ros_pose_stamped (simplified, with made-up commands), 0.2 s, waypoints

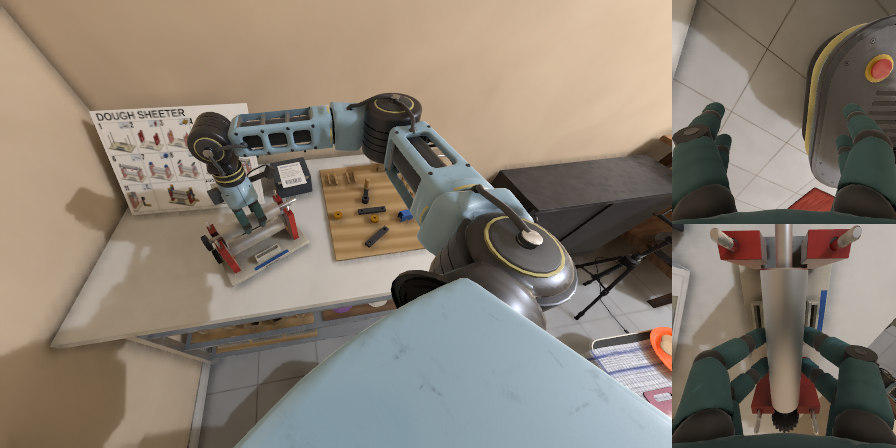R 509 -150 922, 1 0 -100, -99 13 -1, 29, tips 18 -22 130, 19 23 131, -19 23 131, -19 -22 130. L 93 290 373, 0 0 -100, 0 -100 0, 112, tips 19 66 131, 19 -66 131, -19 -66 131, -19 66 131. Base. Head -44 52. Camera 107 -53 1354, 44 -43 -78, -70 -72 0
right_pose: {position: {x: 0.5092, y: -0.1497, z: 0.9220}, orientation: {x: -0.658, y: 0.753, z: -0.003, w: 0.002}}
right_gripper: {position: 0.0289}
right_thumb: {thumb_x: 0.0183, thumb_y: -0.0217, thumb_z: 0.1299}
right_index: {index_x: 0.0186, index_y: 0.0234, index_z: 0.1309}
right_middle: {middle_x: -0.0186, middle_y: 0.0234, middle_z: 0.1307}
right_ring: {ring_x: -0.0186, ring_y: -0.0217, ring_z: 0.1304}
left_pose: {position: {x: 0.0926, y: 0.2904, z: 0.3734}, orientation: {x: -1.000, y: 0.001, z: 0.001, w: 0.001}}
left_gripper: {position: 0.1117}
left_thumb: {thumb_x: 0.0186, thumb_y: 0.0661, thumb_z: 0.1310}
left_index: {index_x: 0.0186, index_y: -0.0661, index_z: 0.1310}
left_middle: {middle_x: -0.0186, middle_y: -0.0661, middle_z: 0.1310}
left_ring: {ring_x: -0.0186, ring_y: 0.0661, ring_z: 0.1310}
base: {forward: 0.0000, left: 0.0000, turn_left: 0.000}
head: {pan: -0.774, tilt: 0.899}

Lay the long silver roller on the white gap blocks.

right_pose: {position: {x: 0.5080, y: -0.1503, z: 0.9214}, orientation: {x: -0.658, y: 0.753, z: 0.002, w: 0.001}}
right_gripper: {position: 0.0143}
right_thumb: {thumb_x: 0.0183, thumb_y: -0.0005, thumb_z: 0.1210}
right_index: {index_x: 0.0176, index_y: -0.0135, index_z: 0.1119}
right_middle: {middle_x: -0.0196, middle_y: -0.0124, middle_z: 0.1118}
right_ring: {ring_x: -0.0196, ring_y: 0.0113, ring_z: 0.1134}
left_pose: {position: {x: 0.0925, y: 0.2905, z: 0.3734}, orientation: {x: -1.000, y: 0.001, z: 0.001, w: 0.001}}
base: {forward: -0.0001, left: 0.0001, turn_left: 0.000}
